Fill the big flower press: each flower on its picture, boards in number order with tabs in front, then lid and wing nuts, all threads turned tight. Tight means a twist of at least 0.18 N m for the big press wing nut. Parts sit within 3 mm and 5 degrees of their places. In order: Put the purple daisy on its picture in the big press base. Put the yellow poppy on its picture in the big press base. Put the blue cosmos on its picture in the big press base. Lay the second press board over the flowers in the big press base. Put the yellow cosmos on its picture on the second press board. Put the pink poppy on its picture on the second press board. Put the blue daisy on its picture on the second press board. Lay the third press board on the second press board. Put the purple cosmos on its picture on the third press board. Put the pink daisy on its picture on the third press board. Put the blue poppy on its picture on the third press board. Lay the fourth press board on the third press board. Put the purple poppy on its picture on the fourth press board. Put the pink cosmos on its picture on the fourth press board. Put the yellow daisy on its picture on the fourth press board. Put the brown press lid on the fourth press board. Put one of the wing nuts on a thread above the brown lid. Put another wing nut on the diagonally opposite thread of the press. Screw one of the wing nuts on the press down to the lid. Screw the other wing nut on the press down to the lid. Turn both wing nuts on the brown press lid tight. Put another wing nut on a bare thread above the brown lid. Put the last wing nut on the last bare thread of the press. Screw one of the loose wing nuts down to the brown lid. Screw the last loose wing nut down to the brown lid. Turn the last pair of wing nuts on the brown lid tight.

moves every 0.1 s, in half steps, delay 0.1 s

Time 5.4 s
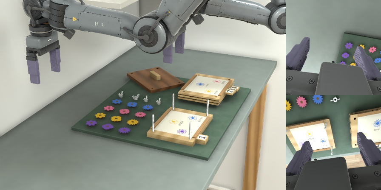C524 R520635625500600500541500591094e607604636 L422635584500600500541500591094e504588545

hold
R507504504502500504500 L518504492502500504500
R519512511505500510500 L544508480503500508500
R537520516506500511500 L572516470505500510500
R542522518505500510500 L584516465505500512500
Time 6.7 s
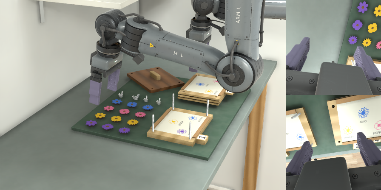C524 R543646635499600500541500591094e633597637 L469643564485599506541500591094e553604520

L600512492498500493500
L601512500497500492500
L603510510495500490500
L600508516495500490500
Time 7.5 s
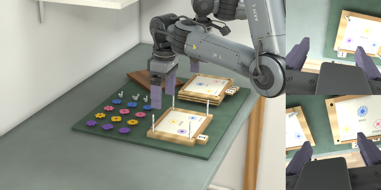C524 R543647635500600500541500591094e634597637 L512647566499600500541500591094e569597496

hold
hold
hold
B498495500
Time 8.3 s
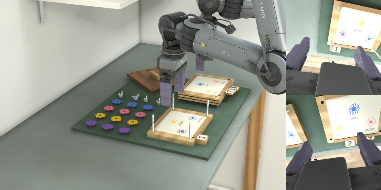C524 R551647642500600501541499591094e641597644 L520647574500600500541500591094e576597503

hold
hold
hold
hold
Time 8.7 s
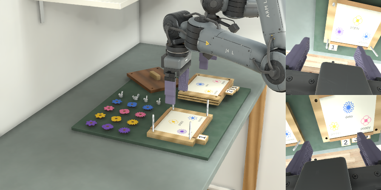C524 R551647642500600500542500591094e642597644 L520647574500600500541500591094e577597503

hold
R530518499500500500460 L474514506500500500460
R559538499500500500460 L447530512500502500460
R577548500500500500460 L432540518500502500460
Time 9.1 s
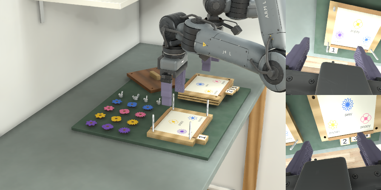C524 R558651642500600500541500591092e648594645 L514650575500600500542500591094e576599508

R574548498500498500460 L421544519500502500500
R558538497500498500469 L415546519500502500460
R538524499 L416548520
R520514499 L418550519500502503500
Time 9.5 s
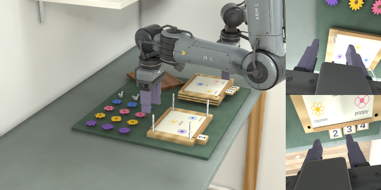C524 R571659641500600500541500591047e659587646 L496661579501600500543500590046e567603523

R510508501 L420548516
L430542514500502500500
R501500498 L447534512
L471520506
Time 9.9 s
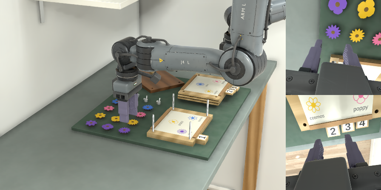C524 R572660641500600500541500591047e661586646 L481670583501600500544500590046e555604532

R500500500
hold
hold
L500518500
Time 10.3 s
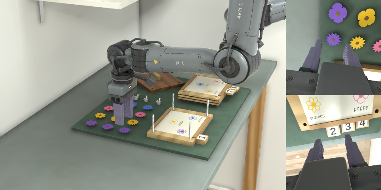C524 R572660641500600500541500591047e660586646 L480671583500600500544500590046e554604532

L500536500
L502538501
L502530501
L500520500
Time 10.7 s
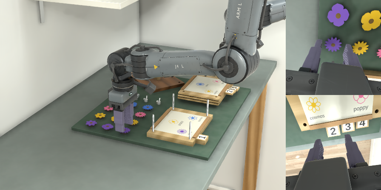C524 R572660641500600500541500591047e660586646 L480679583501600500544500590046e553604533

L500510500
hold
hold
L500500500500500500487
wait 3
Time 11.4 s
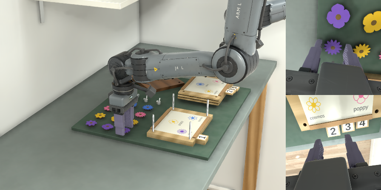C524 R572660641500600500541500591047e660586646 L480680583500600500544500590046e553604533

hold
hold
hold
hold
L513470498
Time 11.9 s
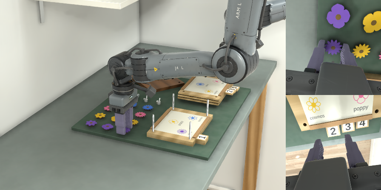C524 R572660641500600500541500591047e660586646 L480680583500600500544500590035e553604533

L527440497
L546432492500498500500
L563432491500496500500
L580444490500494500500
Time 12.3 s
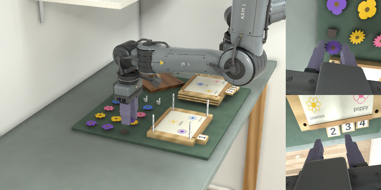C524 R572660641500600500541500591047e660586646 L488668582500600500543500590035e562604527

L590458491
L596480490500496500500
L597500489500496500500
L590516488498496499500
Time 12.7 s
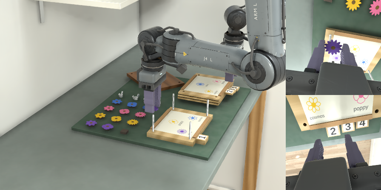C524 R572660641500600500541500591047e660586646 L505660580499600500540500591035e570602516

L577522490500496500500
L556520493
L535514496
L520508499
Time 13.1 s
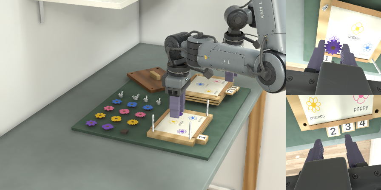C524 R572660641500600500541500591047e660586646 L522664578499600500538500593035e574598504

L511504499
L506502500
hold
hold
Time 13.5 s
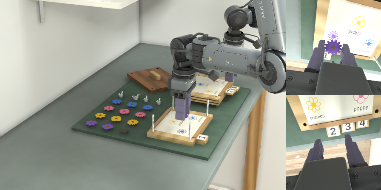C524 R572660641500600500541500591047e660586646 L525665577499600500538500592035e574597502

L500526500
L500552500
L500556500
L499546502
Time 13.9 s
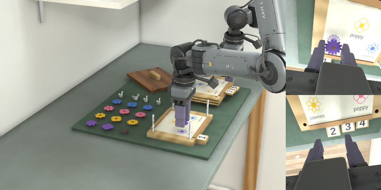C524 R572660641500600500541500591047e660586646 L525674577499600500538500592035e575598505

L500528500
L500512500500500500509
L500504500
hold
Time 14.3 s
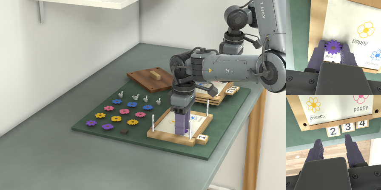C524 R572660641500600500541500591047e660586646 L525678577499600500538500592035e575598506

hold
hold
hold
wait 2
L490474505
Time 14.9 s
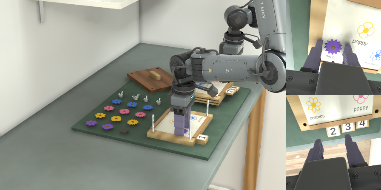C524 R572660641500600500541500591047e660586646 L525678577499600500538500592044e575598506

L477446512500502500500
L457434519500506500503
L442438527498508499500
L430452535498506499500
